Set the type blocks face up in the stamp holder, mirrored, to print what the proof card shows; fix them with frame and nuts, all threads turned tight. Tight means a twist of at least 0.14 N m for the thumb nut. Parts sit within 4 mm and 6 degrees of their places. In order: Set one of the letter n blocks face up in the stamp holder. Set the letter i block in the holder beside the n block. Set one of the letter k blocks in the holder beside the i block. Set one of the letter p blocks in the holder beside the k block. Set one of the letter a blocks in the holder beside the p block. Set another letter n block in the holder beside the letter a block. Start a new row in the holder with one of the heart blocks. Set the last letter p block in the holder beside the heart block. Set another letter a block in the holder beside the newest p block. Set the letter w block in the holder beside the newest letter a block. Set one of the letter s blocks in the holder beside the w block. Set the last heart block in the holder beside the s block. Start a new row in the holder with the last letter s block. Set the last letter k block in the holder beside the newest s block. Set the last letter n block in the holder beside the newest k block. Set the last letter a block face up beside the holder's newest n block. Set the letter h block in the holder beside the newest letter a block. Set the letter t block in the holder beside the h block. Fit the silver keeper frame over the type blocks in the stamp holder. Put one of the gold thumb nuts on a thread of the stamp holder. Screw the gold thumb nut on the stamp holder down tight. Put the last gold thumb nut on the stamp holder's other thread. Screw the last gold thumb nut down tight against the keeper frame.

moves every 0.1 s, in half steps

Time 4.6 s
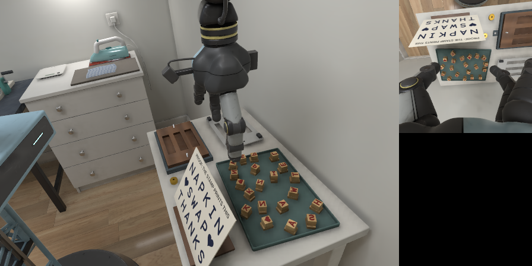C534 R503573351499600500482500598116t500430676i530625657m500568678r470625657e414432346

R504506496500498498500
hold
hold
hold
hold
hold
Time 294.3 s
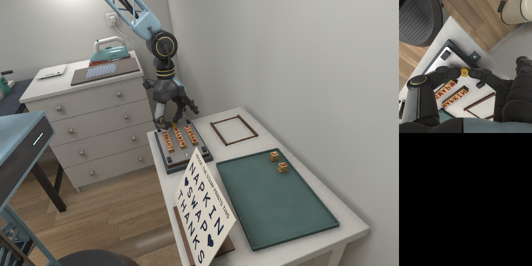C534 R461617434496600494552507585014t500478658i530612667m500516660r470613666e403454411

Rt500503498i500494504r500496503
Rt500505497m500494497
Rt500507496i500495503m500491495r500497502
R500500500502510498500t500508496i500493504r500496502
R500500500504528496500i500493504m500490495r500496502
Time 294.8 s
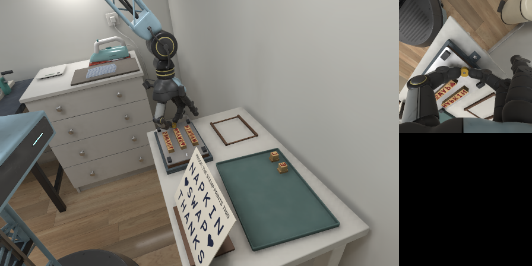C534 R461617434496600494552507585014t500478658i530605671m500516660r470609670e403453411

R500500500506542496500t500509496i500494503m500489494r500495503
R500500498506548496500t500510495i500495502m500487493r500494503
R500500498506550496500i500497501m500486492
R500502500504550496500t500510495i500501500m500485492
R500502500502550498500t500510495i500503499m500484491r500498501e477506518
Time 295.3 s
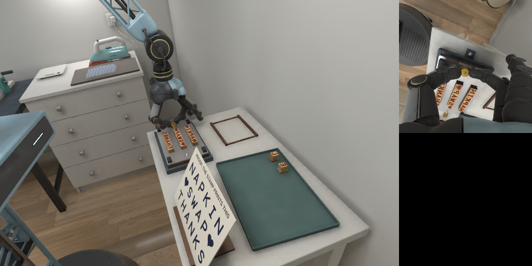C534 R462616434499600500583501556014t500479658i530597675m500517661r470600674e400452412

R500502500500552498500i500503498m500483490r500500499
R498502500500552498500t500511494i500502499m500482489r500501499
R498502498500552500500i500502499m500481489
R496502498500550498500t500512494m500480488r500501500
R496502498499548492500
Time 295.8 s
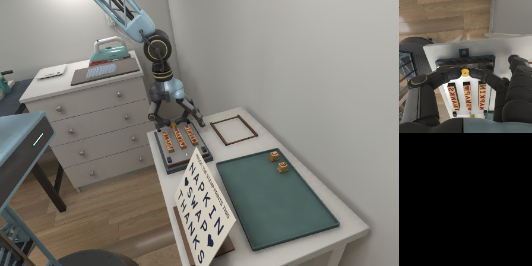C534 R462616434501600500599499513014t500480658i530601673m500517661r470601673e395455416

R496502498499536490500i500498501m500479487r500498501
R496502498500518494500m500477486
Rt500512494i500497501m500476485r500497501
hold
Rt500513493i500497501m500475483r500498501
R496504498500506496500
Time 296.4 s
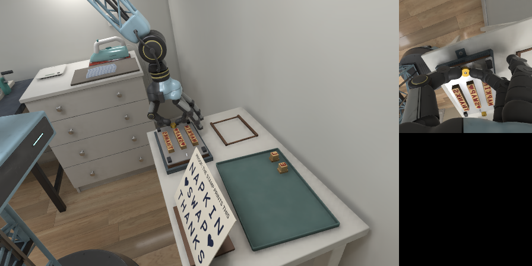C534 R462616434505600500600495496014t500481658i530597675m500518661r470597675e391455418

R496504498499516492500i500498501r500498501
R494504499499522490500e464510525
R494504499497524490500
R494506498497524488500
R494506499497524486500
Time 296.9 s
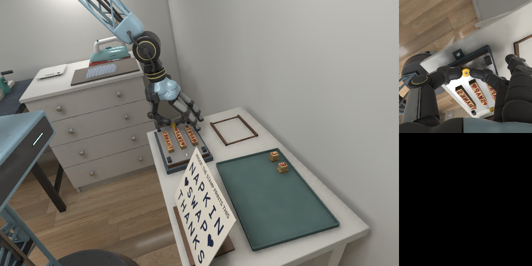C534 R462616434512599498597488481014t500481657i530595676m500518662r470596675e383457423

R494506499497518490500t500511495i500499501r500499501
hold
R496504498498502498500
hold
hold
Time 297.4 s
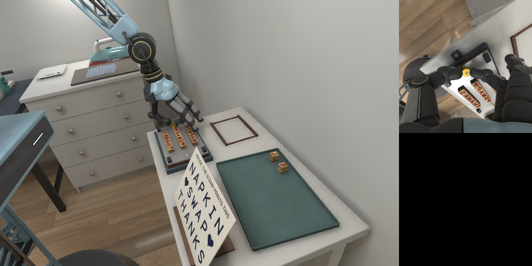C534 R462616434518598495594482471014t500482656i530595677m500519662r470595676e378459427

R500500500500500500500
Rt500510496m500473481
hold
Rm500472480
hold
R500500500500500500500
hold
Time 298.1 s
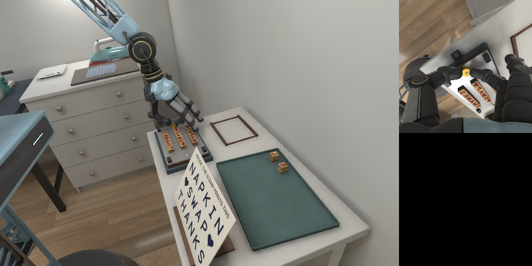C534 R462616434517598495594482471014t500482657i530595677m500519662r470595676e378459426

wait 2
Rt500507498m500481488
Rt500502500m500495498
Rt500499500m500501500
hold
Rt500498500m500502500
Rt500498500
Rt500498500m500503500
hold
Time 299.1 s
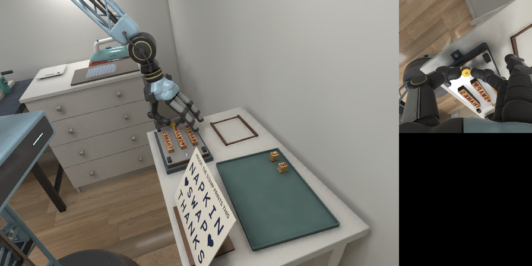C534 R462616434517598495594482471018t500480657i530595677m500521662r470595676e378459426

Ri500504498r500504498
Rt500499500i500517491m500500499r500516491
R500500498500494502500i500520488m500499499r500522487
R500500498501472512500t500499501i500520487m500498499r500519488
R500500498504454520500t500499501i500513490r500514489
R504500498504442524500t500501501i500511491m500498499r500510492
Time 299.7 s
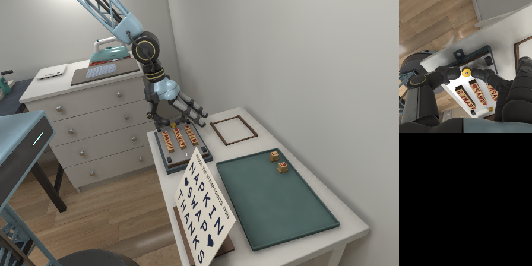C534 R462616434511599498599489487020t500478658i530618662m500521661r470618662e385456422

R502500498502430520500t500501500
R502498500499424514500i500502498m500496498r500501499
R500498500501448508500t500503498i500494505m500493497r500496504e528494480
R500498500500478502500t500504498i500493506m500492496r500493506
Rt500504498i500492506r500492506
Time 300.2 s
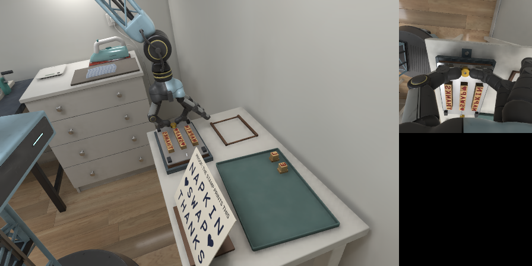C534 R462617434501600500594499535015t500480657i530619661m500518659r470621660e396454415

Ri500492506m500493497r500492506
Rt500505498i500492506m500491496r500492506
Rt500509495i500492505m500484492r500492505
R498500500500504500500t500513493i500492505m500479488r500492505
R498500500500522502500i500492505r500492505
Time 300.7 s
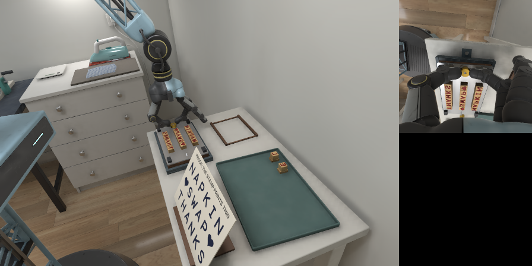C534 R462616434501600500594499534014t500480657i530607670m500518659r470608670e396454415

R498502500500540500500t500514492i500492505m500478487r500492505
R498502498501552494500i500493504r500493504
R498502498501552490500i500496502
R498502498499536492500i500498501
Rt500513493i500498501r500498501
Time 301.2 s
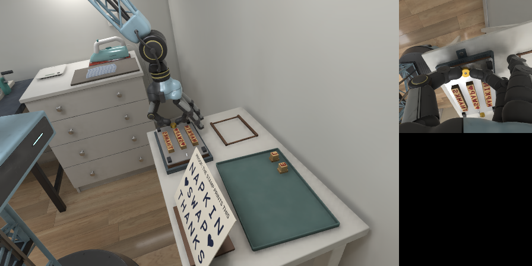C534 R462616434505600500600495500014t500481657i530599675m500518660r470599675e391455418

hold
hold
R500500500500500500500
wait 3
Rt500508496m500485492r500499500
Rt500501499m500497499r500499500
Rt500499500m500501500r500501500
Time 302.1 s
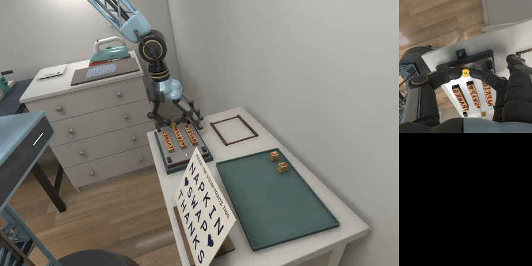C534 R462616434505600500600495497014t500481658i530597676m500518660r470597675e390455419

Rr500501500
Rt500498500m500502500
Rm500502500
Rt500496500m500503500
Ri500513492r500513492
Ri500520488m500501500r500519488
Ri500520487r500520487
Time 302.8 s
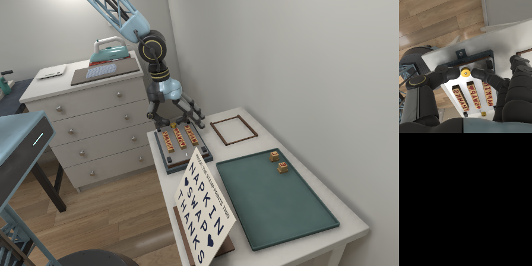C534 R462616434505600500600494497021t500477657i530608670m500522660r470609669e390455419

R500496498i500514490r500514490
R498486498r500508493
R498474496i500505496r500505496
R500458494i500505496r500504496
R505454484498496500500i500504496
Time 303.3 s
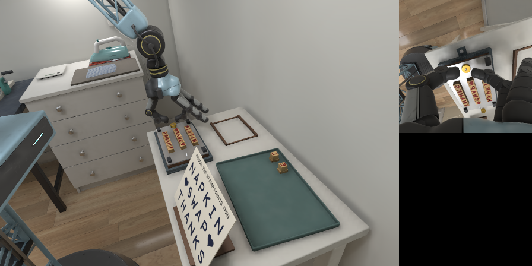C534 R462611433506600500600494497022t500477657i530622659m500522660r470621660e388452416

R513466461496488498500r500505496
R523482438494480498500i500503497r500503497
R533494411492474499500i500505496r500503497e528486472
R537498393490468499500e535486467
R537500387490466497500i500503497e539486463
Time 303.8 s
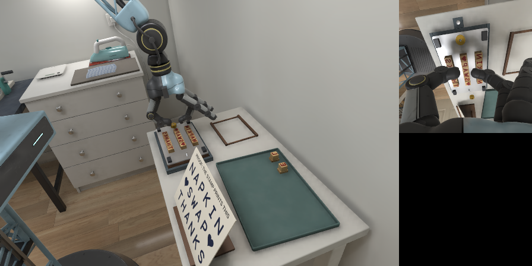C534 R468607416507600496598494516022t500477657i530624657m500522660r470624657e392447408

R537500385490466495500
R537500385490466495500
R537500387490466495500
R539502386490466495500
R535502395489468493500
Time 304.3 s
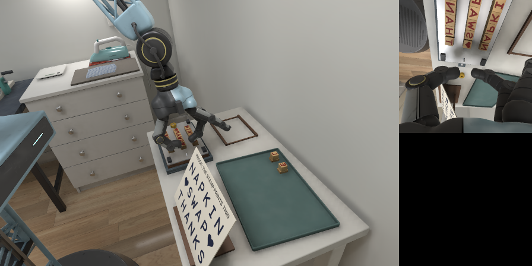C534 R477607387513599490588493546022t500477657i530625656m500522660r470625657e403443395

R527508411491474493500
R519520436494482495500
R511544463496490498500
R507556485498496498500
R502550496
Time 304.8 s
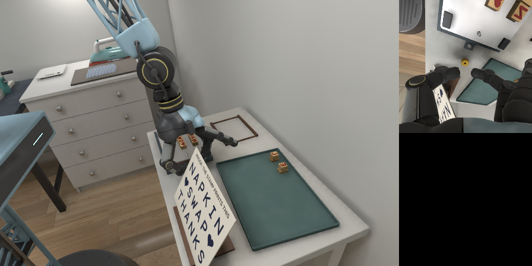C534 R482615372518598488580493559022t500477657i530625656m500522660r470625657e415445389

R500532500
R498514500
R500504500
hold
hold
